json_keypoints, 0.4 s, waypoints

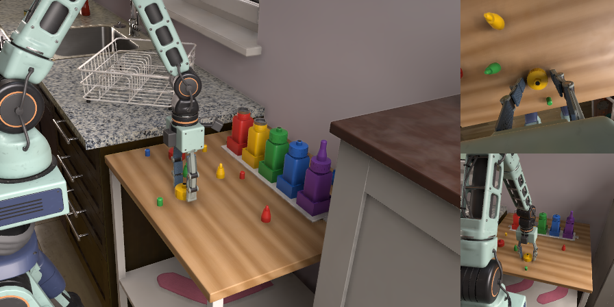R 408 -14 27, 0 0 -100, 0 -100 0, 66. Base. Camera -85 -1015 700, 47 75 -46, 86 -51 5
{"arm": {"points": [407.7, -13.9, 147.0, 408.0, 28.8, 26.9, 407.8, -57.0, 27.0]}, "base": [0.0, 0.0, 0.000]}

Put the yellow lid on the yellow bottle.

{"arm": {"points": [407.5, -13.8, 147.3, 408.0, 18.4, 27.2, 407.8, -46.3, 27.3]}, "base": [-0.5, 0.0, 0.000]}
